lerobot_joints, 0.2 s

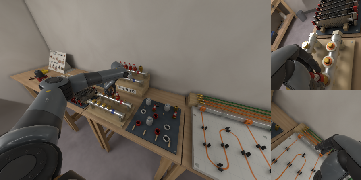R joints 75 138 -43 134 121 -68 27, 402 -365 404, -1 0 -100, 100 0 -1, 96, tips 17 -13 122, 29 106 123, 6 107 125, -18 107 121. L joints 71 67 -72 77 83 -107 155, 605 429 132, 12 -15 -98, 65 -73 20, 19, tips 17 -28 123, 25 -64 124, 6 -63 124, -13 -40 66. Torso joints 669. Base. Head 22 36. Camera 132 33 581, 75 30 -58, 37 -93 0
{"right_j1.pos": 74.6, "right_j2.pos": 138.5, "right_j3.pos": -42.6, "right_j4.pos": 134.1, "right_j5.pos": 120.9, "right_j6.pos": -67.7, "right_j7.pos": 26.8, "right_grip.pos": 100, "right_thumb_x.pos": 16.9, "right_thumb_y.pos": -12.7, "right_thumb_z.pos": 121.9, "right_index_x.pos": 29.1, "right_index_y.pos": 106.0, "right_index_z.pos": 123.5, "right_middle_x.pos": 5.6, "right_middle_y.pos": 107.0, "right_middle_z.pos": 124.6, "right_ring_x.pos": -18.0, "right_ring_y.pos": 106.8, "right_ring_z.pos": 121.1, "left_j1.pos": 71.4, "left_j2.pos": 67.2, "left_j3.pos": -72.2, "left_j4.pos": 77.4, "left_j5.pos": 83.2, "left_j6.pos": -106.9, "left_j7.pos": 155.0, "left_grip.pos": 20, "left_thumb_x.pos": 17.1, "left_thumb_y.pos": -27.6, "left_thumb_z.pos": 123.5, "left_index_x.pos": 25.0, "left_index_y.pos": -63.9, "left_index_z.pos": 124.4, "left_middle_x.pos": 5.6, "left_middle_y.pos": -62.7, "left_middle_z.pos": 124.5, "left_ring_x.pos": -13.1, "left_ring_y.pos": -39.8, "left_ring_z.pos": 66.4, "t1.pos": 669.3, "forward.pos": 0.0, "left.pos": 0.0, "turn_left.pos": 0.0, "pan.pos": 22.0, "tilt.pos": 35.6}

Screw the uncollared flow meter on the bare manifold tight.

{"right_j1.pos": 74.5, "right_j2.pos": 138.4, "right_j3.pos": -42.5, "right_j4.pos": 134.3, "right_j5.pos": 120.9, "right_j6.pos": -67.7, "right_j7.pos": 27.0, "right_grip.pos": 100, "right_thumb_x.pos": 16.8, "right_thumb_y.pos": -12.7, "right_thumb_z.pos": 121.9, "right_index_x.pos": 29.1, "right_index_y.pos": 105.9, "right_index_z.pos": 123.5, "right_middle_x.pos": 5.6, "right_middle_y.pos": 107.0, "right_middle_z.pos": 124.6, "right_ring_x.pos": -18.0, "right_ring_y.pos": 106.8, "right_ring_z.pos": 121.1, "left_j1.pos": 69.5, "left_j2.pos": 72.2, "left_j3.pos": -72.8, "left_j4.pos": 85.9, "left_j5.pos": 76.7, "left_j6.pos": -99.9, "left_j7.pos": 136.7, "left_grip.pos": 2, "left_thumb_x.pos": 18.1, "left_thumb_y.pos": -41.6, "left_thumb_z.pos": 120.0, "left_index_x.pos": 24.1, "left_index_y.pos": -57.2, "left_index_z.pos": 122.6, "left_middle_x.pos": 5.6, "left_middle_y.pos": -58.1, "left_middle_z.pos": 121.9, "left_ring_x.pos": -13.1, "left_ring_y.pos": -40.3, "left_ring_z.pos": 63.9, "t1.pos": 669.3, "forward.pos": 0.0, "left.pos": 0.0, "turn_left.pos": 0.0, "pan.pos": 22.0, "tilt.pos": 35.6}
